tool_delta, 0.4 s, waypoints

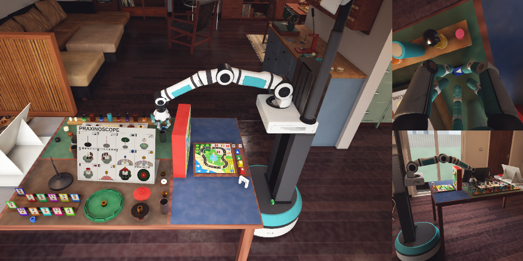R -206 1049 1444, -3 97 26, 32 25 -91, 40, tips 0 -28 146, 27 -9 146, 16 22 146, -16 22 146, -27 -9 146. Base. Camera 1880, 1 60 80, 100 -2 0

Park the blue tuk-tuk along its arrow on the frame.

R500500530500500500492t500505500i496502500m498497500r502497500l504502500
